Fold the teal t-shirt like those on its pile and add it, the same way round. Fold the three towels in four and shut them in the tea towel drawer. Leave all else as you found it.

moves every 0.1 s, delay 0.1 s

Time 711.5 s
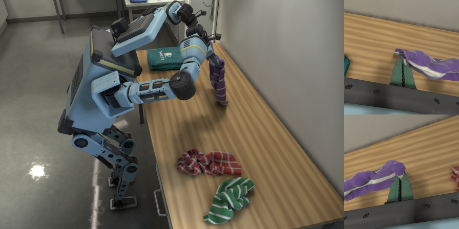C540 R560691575555583507513500401003e513675502 L550691641556583507513500401002e471671691

R476498494499498507500e496493494 L473499496499499507500
R476499493499498507500e495491493 L472498496498499507500
R476498493499499507500e493488491 L473498496498498507500
R477498493498499507500e494490493 L473498496499498507500
R477498493498499507500e496494495 L472499496499499507500
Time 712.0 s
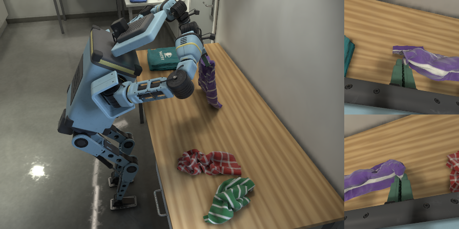C540 R547690572544589507516500401003e511671499 L535690640544589507516499401002e468669694

R477498494499499507500e495492495 L473498496499499507500
R476497494499498507500e492488492 L473498497499499507500
R476498493498498507500e493490493 L473498496498498507500e491491503
R476498493498499507500 L472498496498498507500e488486503
R476498493499499507500 L472498496499499507500e490489503
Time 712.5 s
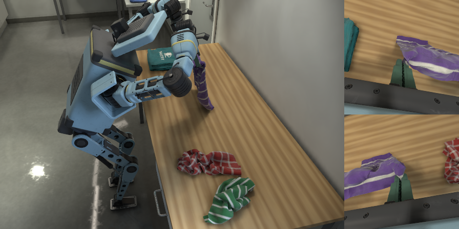C540 R534689569532594506519499402003e507666495 L521689638533594506519500402002e465666696

R477498494499499507500 L473498496499499507500e493494503
R477498493498499507500 L473498496498499507500
R478498494498499506500 L475498497498498507500
R486498496499499504500 L484499498
L494499499500500502500
